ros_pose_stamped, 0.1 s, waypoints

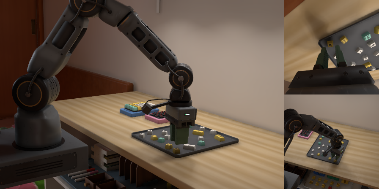R 392 -280 48, 1 0 -100, 26 97 1, 23. Base. Camera -307 -1103 407, 55 81 -21, 83 -56 2
pose: {position: {x: 0.3916, y: -0.2796, z: 0.0483}, orientation: {x: 0.130, y: 0.992, z: 0.002, w: 0.003}}
gripper: {position: 0.0235}
base: {forward: 0.0000, left: 0.0000, turn_left: 0.000}

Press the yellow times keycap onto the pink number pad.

pose: {position: {x: 0.3915, y: -0.2825, z: 0.0431}, orientation: {x: 0.150, y: 0.989, z: 0.000, w: 0.002}}
base: {forward: 0.0000, left: 0.0000, turn_left: -0.001}
